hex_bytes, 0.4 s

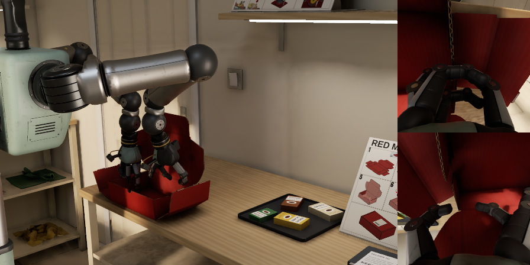R -94 583 1702, 25 93 26, -67 -3 74, 40, tips 0 -30 129, 23 103 129, 0 28 130, -23 102 129. L -280 639 1888, -10 99 12, -64 -16 75, 32, tips 0 -1 135, 23 20 94, 0 -51 146, -23 24 94. Base. Camera 685, -1 24 97, 100 3 0

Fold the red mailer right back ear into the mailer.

800800800800800800CDF8008CA84880071D8A58007FF83D8007058AB8088027FD800800800C008008008008008008008008008008007BA864800800800
